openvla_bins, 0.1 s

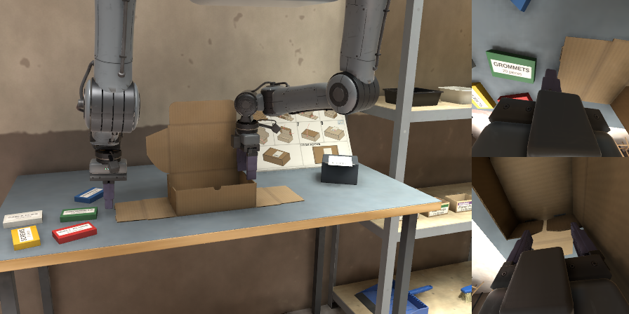R 32 43 1303, -1 96 27, -30 -26 92, 79. L -351 128 1189, -7 96 26, 97 0 25, 0. Base. Camera 467, 0 -97 -26

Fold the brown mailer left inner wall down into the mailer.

128 128 128 128 128 128 218 127 132 129 127 128 128 0 128 128 128
